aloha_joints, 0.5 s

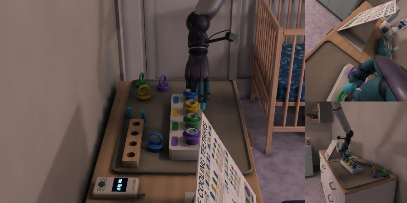R joints 12 55 17 93 38 39 -120, 532 119 158, 0 0 -100, 6 100 0, 7, tips 16 35 124, 24 59 125, 6 57 125, -10 41 57, -22 42 52. Torso joints 892. Base. Camera 665 1368 839, 2 -87 -48, -100 0 -4
[0.206, 0.958, 0.298, 1.614, 0.668, 0.680, -2.088, 0.08, 0.016, 0.035, 0.124, 0.024, 0.059, 0.125, 0.006, 0.057, 0.125, -0.010, 0.041, 0.057, -0.022, 0.042, 0.052, 0.892, 0.000, 0.000, 0.000]

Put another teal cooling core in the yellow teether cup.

[0.378, 0.967, 0.270, 1.623, 0.790, 0.599, -2.070, 0.00, 0.016, 0.044, 0.121, 0.023, 0.054, 0.123, 0.006, 0.051, 0.123, -0.011, 0.042, 0.056, -0.022, 0.042, 0.051, 0.892, 0.000, 0.000, 0.000]
